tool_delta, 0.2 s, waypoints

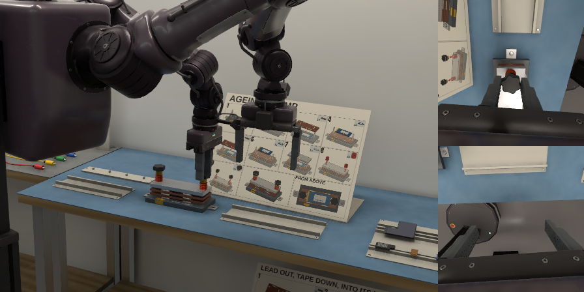R 115 346 1155, 0 100 0, 94 0 -34, 110. L -23 456 1378, 0 100 0, -45 0 -89, 31. Base. Camera 549, 1 27 96, 100 -4 0

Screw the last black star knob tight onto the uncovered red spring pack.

R500500500500500500500 L501500500501501558492 B500500500
